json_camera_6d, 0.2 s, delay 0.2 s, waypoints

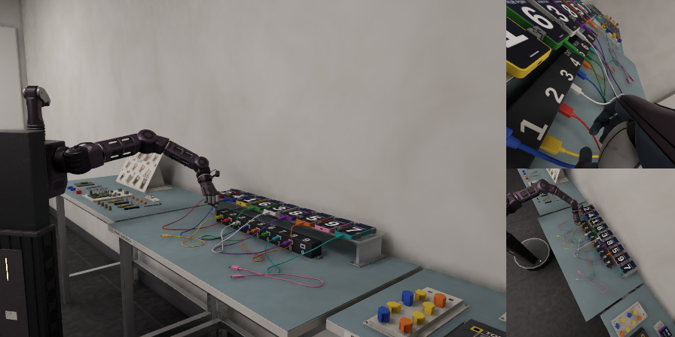R -176 172 1867, 2 98 19, 47 16 -87, 9, tips 15 24 90, 15 55 91, 5 37 60, -9 34 55, -18 33 49. Base. Camera 569, 1 -99 -17
{"arm": {"position": [-0.176, 0.172, 1.867], "rotation": [0.882, -0.102, 0.460, 0.471, 0.159, -0.868], "gripper": 0.009, "thumb": [0.015, 0.024, 0.090], "index": [0.015, 0.055, 0.091], "middle": [0.005, 0.037, 0.060], "ring": [-0.009, 0.034, 0.055], "little": [-0.018, 0.033, 0.049]}, "base": [0.000, 0.000, 0.000]}

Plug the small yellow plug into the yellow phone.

{"arm": {"position": [-0.197, 0.148, 1.851], "rotation": [0.966, -0.057, 0.254, 0.260, 0.174, -0.950], "gripper": 0.009, "thumb": [0.015, 0.024, 0.090], "index": [0.014, 0.054, 0.091], "middle": [0.005, 0.037, 0.062], "ring": [-0.009, 0.034, 0.055], "little": [-0.017, 0.033, 0.049]}, "base": [0.000, 0.000, 0.000]}
